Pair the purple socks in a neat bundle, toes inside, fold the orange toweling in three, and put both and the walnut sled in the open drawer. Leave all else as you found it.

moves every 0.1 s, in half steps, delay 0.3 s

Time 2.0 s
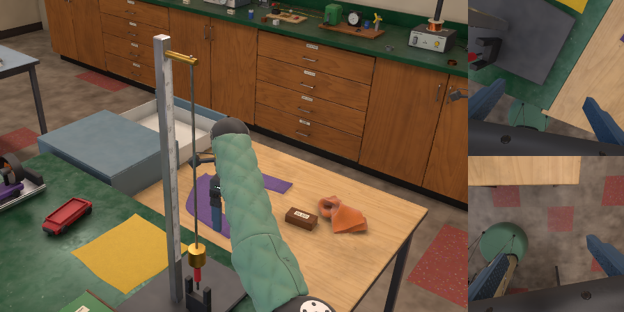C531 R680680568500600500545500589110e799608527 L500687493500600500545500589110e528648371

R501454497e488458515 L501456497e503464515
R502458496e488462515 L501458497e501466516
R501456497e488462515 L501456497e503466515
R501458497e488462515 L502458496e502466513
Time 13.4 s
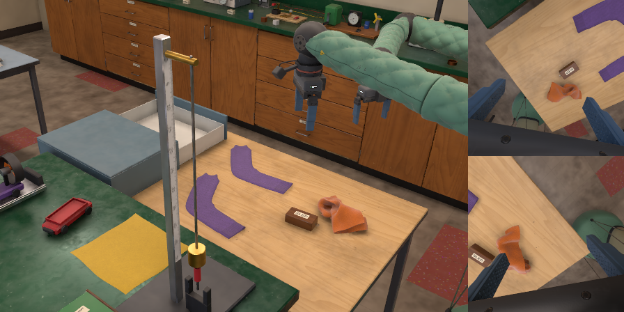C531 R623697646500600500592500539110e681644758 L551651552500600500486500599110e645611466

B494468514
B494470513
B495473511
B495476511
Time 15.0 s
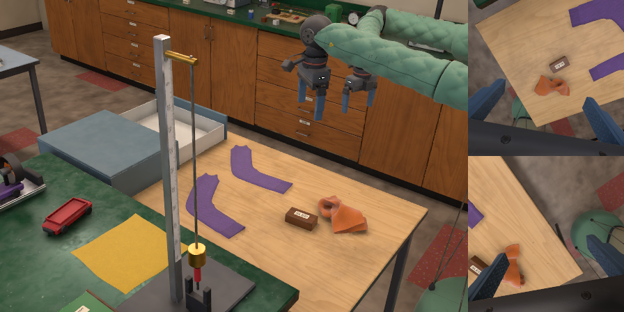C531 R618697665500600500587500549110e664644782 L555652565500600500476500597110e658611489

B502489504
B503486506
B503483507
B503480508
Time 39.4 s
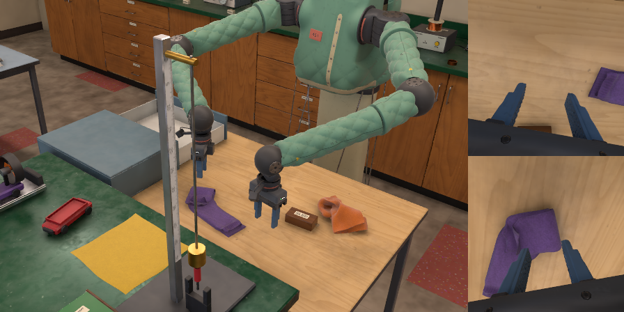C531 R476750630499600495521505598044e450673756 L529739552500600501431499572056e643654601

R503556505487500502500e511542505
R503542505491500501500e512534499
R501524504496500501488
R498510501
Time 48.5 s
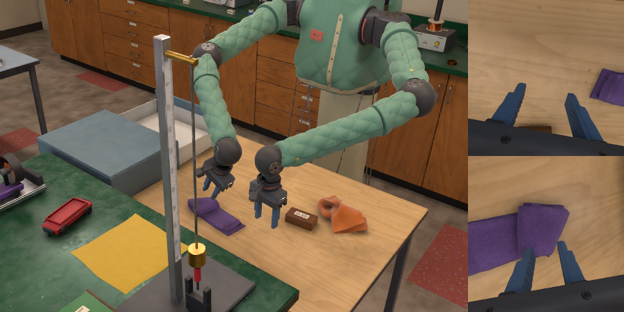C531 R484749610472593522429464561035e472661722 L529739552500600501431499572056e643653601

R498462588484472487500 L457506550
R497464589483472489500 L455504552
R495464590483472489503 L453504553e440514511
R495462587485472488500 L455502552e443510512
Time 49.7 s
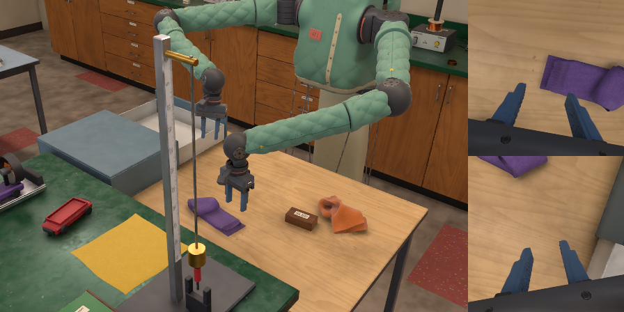C531 R482725665496596473401500512039e435652795 L504743579500600500432500573056e626656605

hold
hold
hold
hold
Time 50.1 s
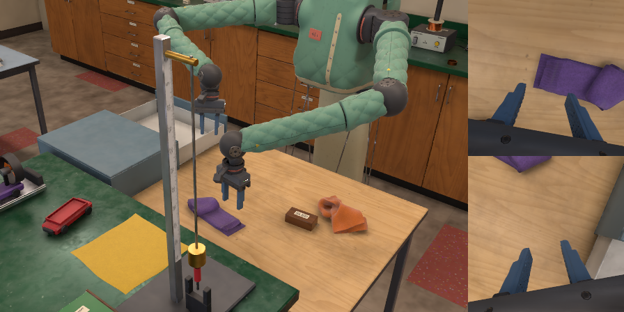C531 R482725665498596473401501511042e435653796 L503743579500600500432500573056e625656605

hold
hold
hold
R504498499 L504498499
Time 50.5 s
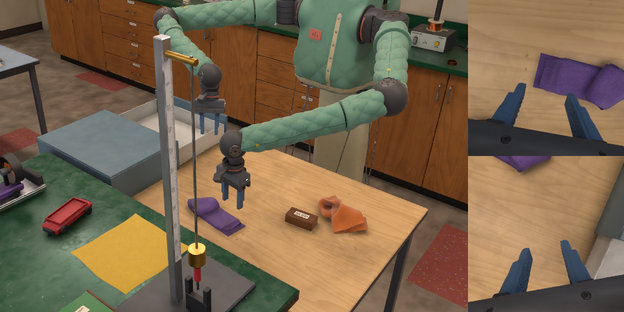C531 R482725666498596473401501511042e435652796 L503743580500600500432500573056e625656605

R506498498 L503498498
hold
R503496501
hold
hold
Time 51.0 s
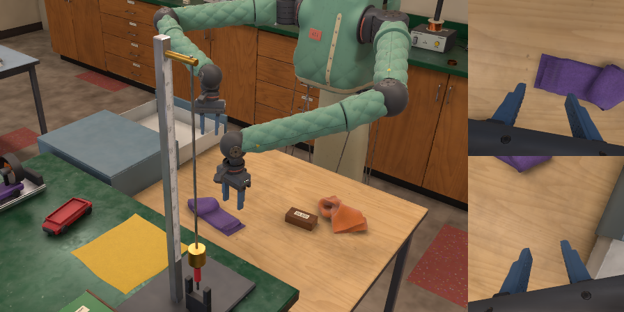C531 R483725665498596473401501511042e435653796 L504743579500600500432500573056e625657605

L504528502501500502500e479524509
Re503498486 L502558503502500503500e474542512
L502570503503500505500e476552514
L502568503506500506500e477552516
L503570505505500504500
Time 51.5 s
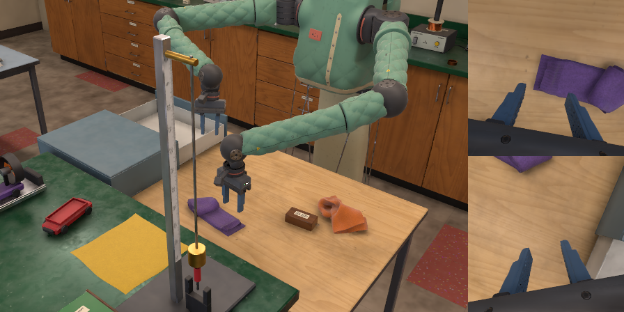C531 R483725665498596473401501511042e435652796 L504751579499600501432498573056e625660606

L502562506503500505500
L502544503
L503524501501500502489
L501510504500500500500
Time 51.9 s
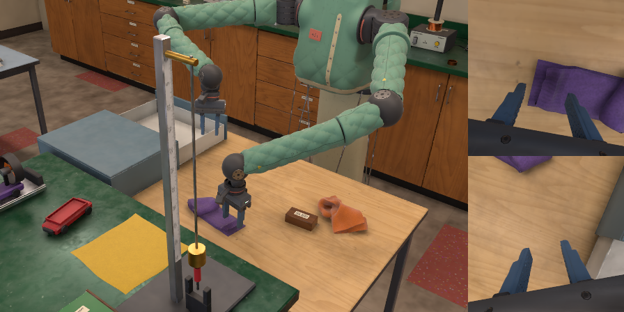C531 R483725665498596473401501511042e435652795 L504766580495600505432493573056e624669607

L496502508498500501479
L493502512
L494500509500500500489
L494502509
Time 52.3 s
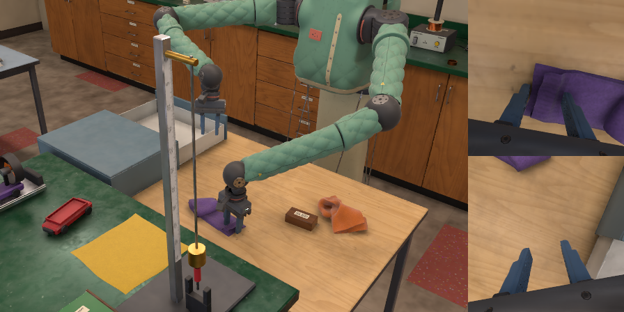C531 R483725665498596473401501511042e435652795 L503768581495600505432493573034e623671608

L496502508500500500490
L495502511500500500490
L495502511499500498493
L493502512499500498494e467508512
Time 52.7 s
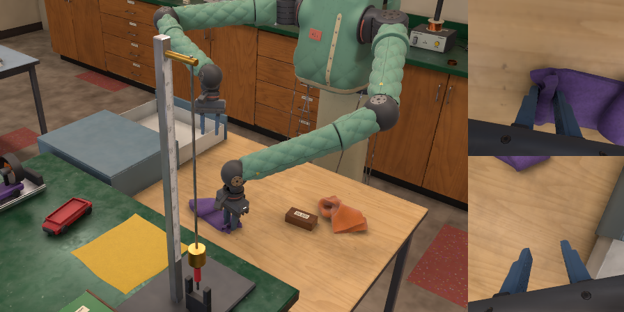C531 R483725665498596473401501511042e435652795 L501768582495600505432493573013e622671609

L495504511e469508511
hold
hold
hold
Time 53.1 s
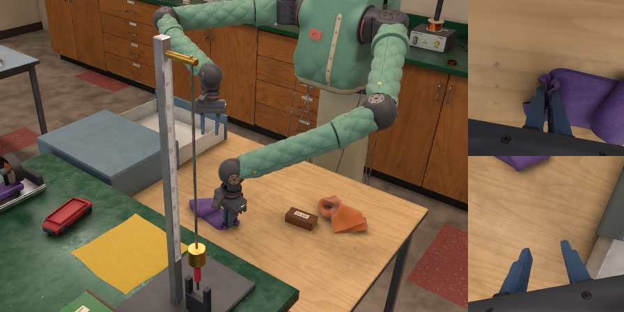C531 R483725665498596473401501511042e435652795 L500768584495600504432494573007e620671609

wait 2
L495474511494500494500
L486444519487500487500
L477428527482500483500
L473430532483500482500e428458519
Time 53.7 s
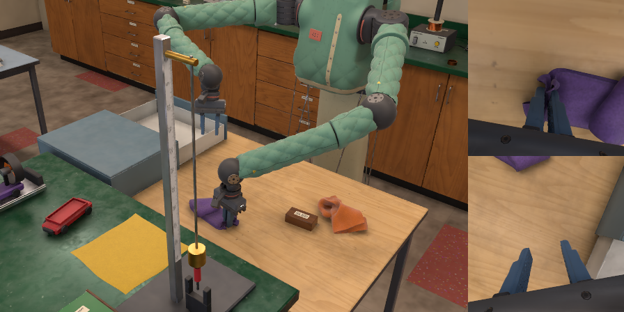C531 R483725665498596473401501511042e435652796 L499767585497600503432496573007e619669609

L468438535483500482500
L464446540482500483500
L462460544482500483500
L457472548481500482500
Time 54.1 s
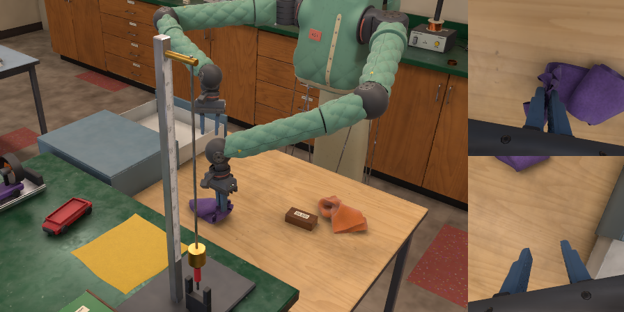C531 R483725665498596473401501511042e435652796 L493753591509599490432514572007e609658611

L454488550481500482500e393498556
L456502549481500482500
L461516543479500480500
L467534541479500480500
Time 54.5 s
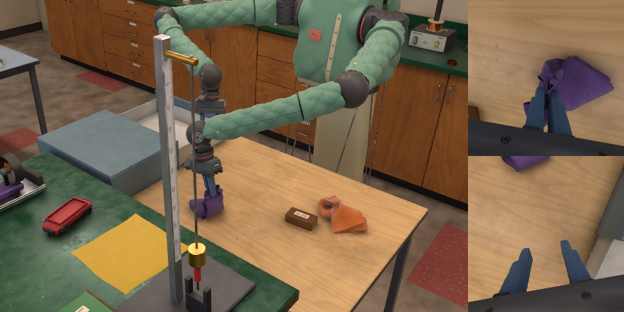C531 R483725665498596473401501511042e435652795 L484748601522595476435533569007e593653619

L473548532481500482500
L481552522482500483500
L491538516488500489500
L499514506495500496525
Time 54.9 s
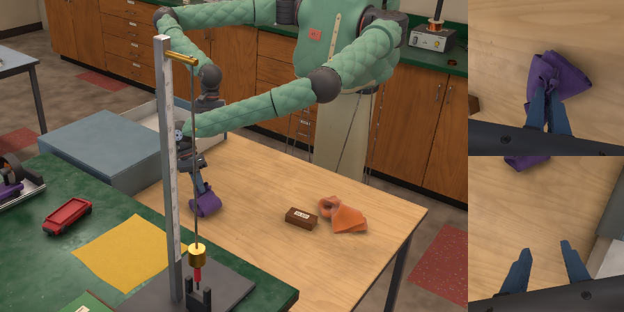C531 R483725665498596473401501511042e435651795 L475754610535586463441551562007e575658631

hold
hold
hold
hold
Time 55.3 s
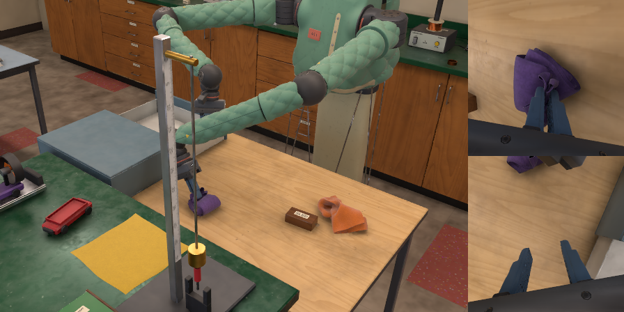C531 R483725665498596473401501511042e435651795 L474760612540582458444558559019e570663637

hold
hold
hold
hold
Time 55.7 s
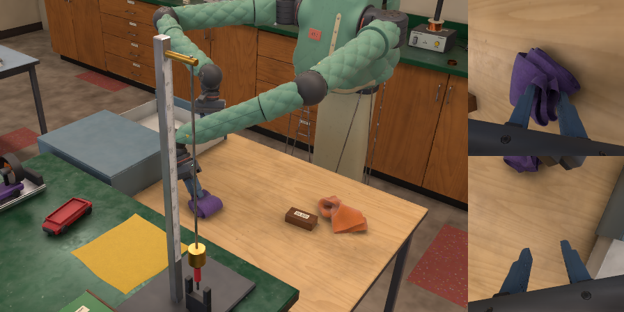C531 R482725665498596473401501511042e435651795 L474760612540582458444558559032e569663637

hold
hold
L506496501
hold
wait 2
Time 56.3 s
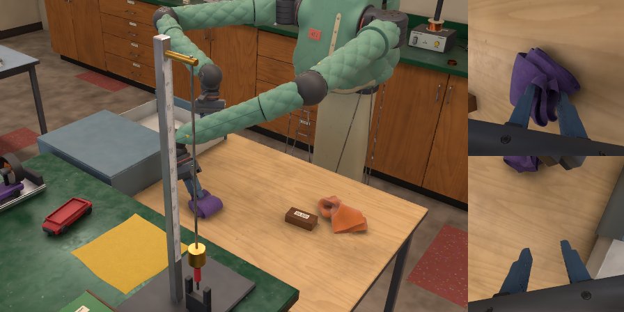C531 R483725665498596473401501511042e435651795 L474760612540582458444558559032e570663637

L488462515501500502500e476492521
L479430526504500507500e479474512
L492418513514500514500e512468482
L515428490523500521500e548474456
L531428477527500526500
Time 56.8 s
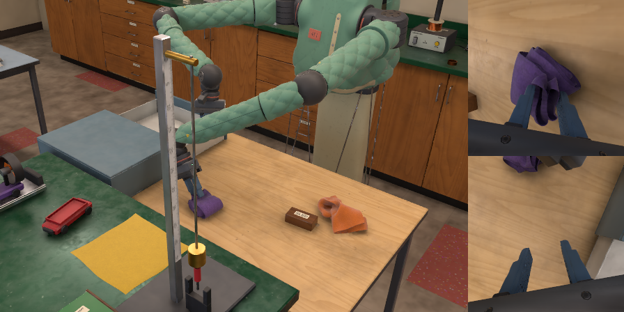C531 R482725665498596473401501511042e435652795 L471753614538583459443556560032e569657636

L538434475527500526500
L550444471522502522500
R506498501 L562456473514506517503e579492452
R532504491501496502500 L577466471508510512500e585490455
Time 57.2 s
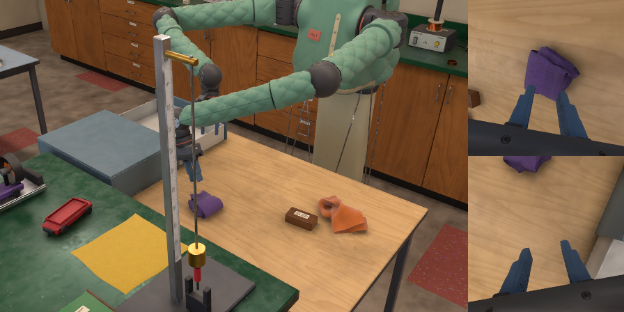C531 R483725665498596473401501511042e435652795 L476738611523594475436534569032e586649622

R563510480504492502500 L589474467504512509504e592492458
R578514472507490503500 L597482465501512509500e594496461
R579514471506490501500 L601486464501514509500e599496465
R579516474506490501500 L600488467503514508500e604502472
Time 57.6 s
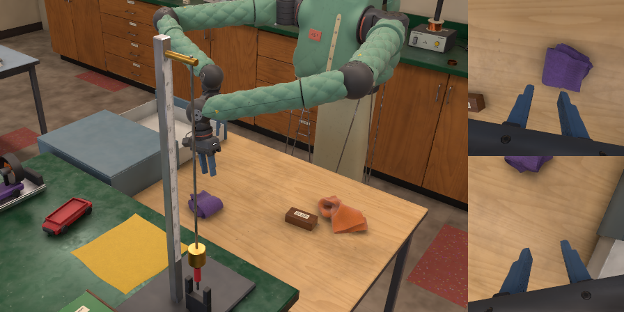C531 R489726663498597474400501508042e436652789 L491730605511597480438523575036e609644610

R576508473506490501500 L596478467502512511500e599498475
R575514476506490501500 L597484469501512509500
R574514475506490501500 L598486471501512509503
R576512473506490501500 L599484468501514509500
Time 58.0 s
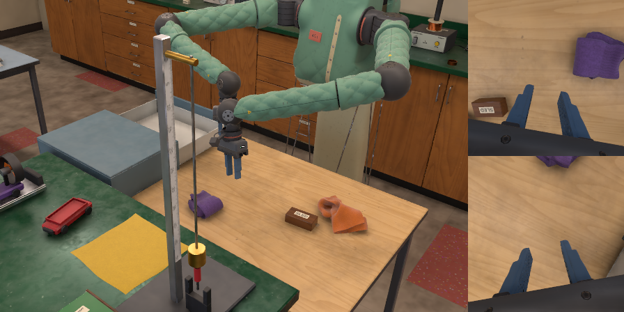C531 R504729657499597478400499501042e440654774 L509728597503598480443518580036e634641602

R574512475504490502500e533514427 L594486468503514508505e599502497
R574512475503490501500e536512428 L597486469503512508500e599500501
R573512476504490499500e539514428 L594484471501512509506e600504503
R571512477506490501500 L594484471501512509500e596504511
